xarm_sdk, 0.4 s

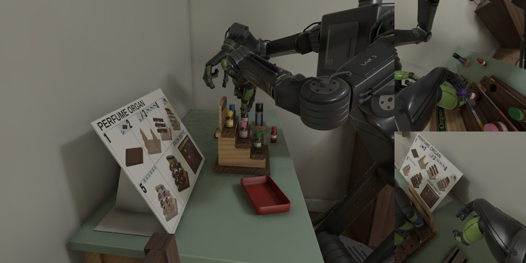R 465 -178 1032, -3 20 -98, 99 17 0, 32, tips 15 23 124, 24 70 126, 6 70 126, -10 40 66, -21 39 60. L 388 -57 959, 12 -23 -97, 51 85 -14, 14, tips 16 -31 125, 24 -61 126, 6 -60 126, -10 -42 59, -21 -40 53. Base. Camera 594 846 1185, -4 -95 -31, -100 5 -4
right.set_servo_cartesian([464.8, -178.2, 1032.0, 179.8, -11.8, 99.8])
right.set_gripper_position(280)
right.move_thumb(14.7, 23.3, 124.0)
right.move_index(23.7, 69.9, 125.6)
right.move_middle(6.0, 69.9, 125.6)
right.move_ring(-9.7, 40.3, 65.9)
right.move_little(-21.3, 38.9, 59.6)
left.set_servo_cartesian([387.6, -57.4, 958.6, -171.6, 12.7, 150.8])
left.set_gripper_position(121)
left.move_thumb(16.0, -31.4, 124.5)
left.move_index(24.3, -60.6, 125.7)
left.move_middle(5.7, -59.6, 125.8)
left.move_ring(-10.0, -41.9, 58.7)
left.move_little(-21.4, -40.3, 53.3)
base.move(0.0, 0.0, 0.0)

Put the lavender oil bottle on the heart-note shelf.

right.set_gripper_position(281)
right.move_index(23.8, 70.1, 125.6)
right.move_middle(6.0, 69.8, 125.5)
right.move_ring(-9.7, 40.4, 65.2)
right.move_little(-21.0, 39.4, 59.3)
left.set_servo_cartesian([386.2, -56.6, 951.1, -171.1, 13.1, 150.9])
left.set_gripper_position(0)
left.move_thumb(16.5, -36.6, 123.3)
left.move_index(23.8, -56.7, 124.7)
left.move_middle(5.7, -58.1, 125.3)
left.move_ring(-10.2, -41.9, 58.2)
left.move_little(-20.7, -40.2, 53.6)
base.move(-0.1, 0.2, 0.0)
